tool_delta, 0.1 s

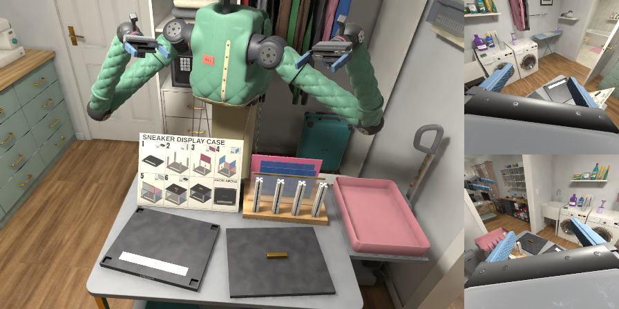R -262 364 1061, 58 7 -81, -79 -20 -58, 110. L 263 313 879, -64 23 -73, -70 22 68, 110. Base. Camera 1767, 3 59 80, 100 -5 0

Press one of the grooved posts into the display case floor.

R500500500 L495518526495495494500 B500500500
